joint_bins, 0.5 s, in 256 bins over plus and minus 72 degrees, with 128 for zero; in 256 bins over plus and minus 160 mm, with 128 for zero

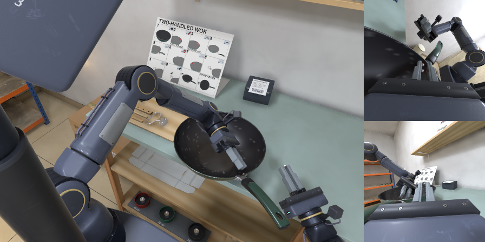R joints 78 65 50 110 61 55 18, 478 -231 144, 60 74 30, 77 -63 0, 7. L joints -8 69 4 69 48 81 93, 468 -106 96, -50 -83 -25, -72 23 66, 14. Torso joints 526. Base. Camera -65 -205 746, 64 38 -67, 52 -86 0

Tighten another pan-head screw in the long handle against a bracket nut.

127 137 121 124 123 130 123 11 128 129 128 128 128 128 128 32 128 128 128 128
